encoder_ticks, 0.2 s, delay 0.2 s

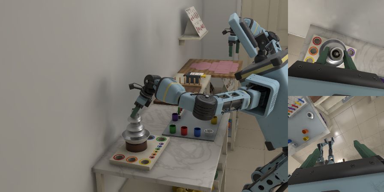R joints 161 58 -92 107 -56 115 -123, 387 -302 1196, 0 1 -100, 0 -100 -1, 110. L joints 127 74 -87 87 75 -76 34, 587 561 1026, 48 18 -86, 35 -94 0, 45. Torso joints 391. Base. Camera -383 1779 1676, 56 -76 -34, -81 -58 -4
3879,2702,1002,3265,1416,3351,646,110,3491,2887,1057,3033,2899,1189,2437,45,391,0,0,2048

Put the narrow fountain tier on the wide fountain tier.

3879,2702,1002,3265,1416,3351,647,110,3477,2891,1055,3039,2895,1205,2443,38,391,0,0,2048
